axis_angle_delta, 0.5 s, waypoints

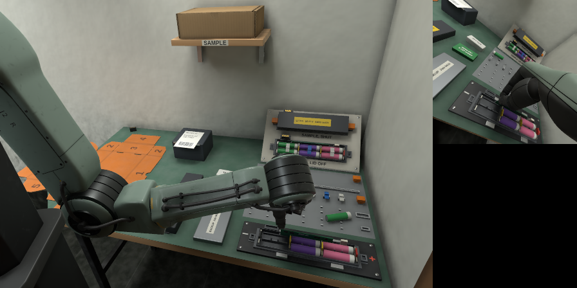R 123 -483 68, 3 -2 -100, 90 -43 4, 0, tips 19 48 149, 22 64 151, 8 52 85, -13 49 75. Base. Camera -344 -315 578, 86 -4 -51, -9 -99 -6

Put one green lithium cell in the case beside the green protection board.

position: 1.5 -5.6 0.0; rotation: -0.43 0.12 0.89 9.1; gripper: 1.5; thumb: 0.0 -1.7 0.0; index: -0.2 1.7 0.0; middle: 0.0 0.1 0.4; ring: 0.0 0.0 0.5
